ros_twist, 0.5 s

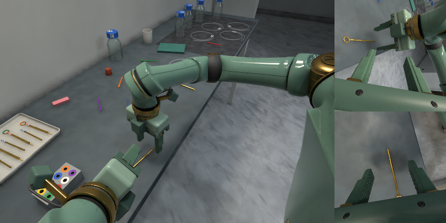R 546 -130 45, 0 -1 -100, -90 43 -1, 60. L 540 28 172, 6 -90 -44, -57 -39 72, 50. Camera 403 254 517, 17 -74 -66, -97 -23 0

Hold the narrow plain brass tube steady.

right_twist: {linear: {x: 0.001, y: -0.001, z: -0.001}, angular: {x: 0.00, y: 0.00, z: 0.00}}
right_gripper: {position: 0.060}
left_twist: {linear: {x: 0.054, y: 0.025, z: -0.006}, angular: {x: -0.53, y: 0.99, z: 0.33}}
left_gripper: {position: 0.050}
